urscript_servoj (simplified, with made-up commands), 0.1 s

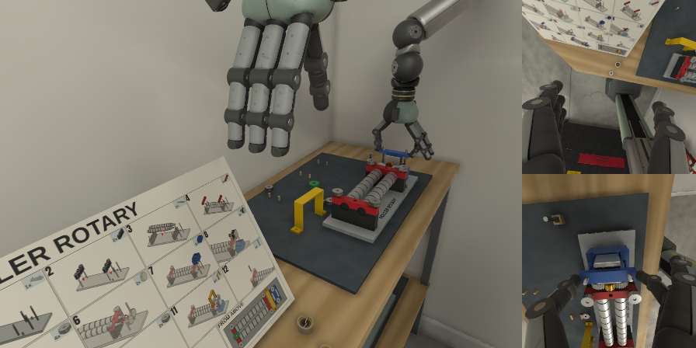R joints 90 71 -123 113 -58 -12 -44, 388 -386 122, 0 2 -100, -99 13 0, 80, tips 0 -51 145, 23 90 139, 0 47 146, -23 93 137. L joints 135 53 -124 133 -75 21 -106, 402 257 389, 0 -1 -100, 0 -100 1, 126, tips 0 76 145, 23 -74 147, 0 -74 147, -23 -74 147. Torso joints 933. Base. Camera 258 549 473, 50 -76 -43, -85 -52 -6
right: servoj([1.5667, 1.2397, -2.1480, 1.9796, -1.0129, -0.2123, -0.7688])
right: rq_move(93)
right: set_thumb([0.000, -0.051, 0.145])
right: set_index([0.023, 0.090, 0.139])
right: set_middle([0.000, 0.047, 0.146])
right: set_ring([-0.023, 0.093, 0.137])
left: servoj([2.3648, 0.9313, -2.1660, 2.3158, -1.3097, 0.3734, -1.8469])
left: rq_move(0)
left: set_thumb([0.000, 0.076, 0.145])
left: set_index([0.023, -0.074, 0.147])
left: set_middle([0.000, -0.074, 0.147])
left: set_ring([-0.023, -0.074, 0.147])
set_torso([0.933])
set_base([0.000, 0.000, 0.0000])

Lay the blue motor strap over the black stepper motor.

right: servoj([1.5949, 1.2524, -2.1312, 2.0061, -1.0569, -0.2013, -0.7582])
right: rq_move(89)
right: set_thumb([0.000, -0.052, 0.145])
right: set_middle([0.000, 0.048, 0.146])
left: servoj([2.3658, 0.9324, -2.1659, 2.3170, -1.3103, 0.3737, -1.8467])
set_base([0.000, 0.000, -0.0005])
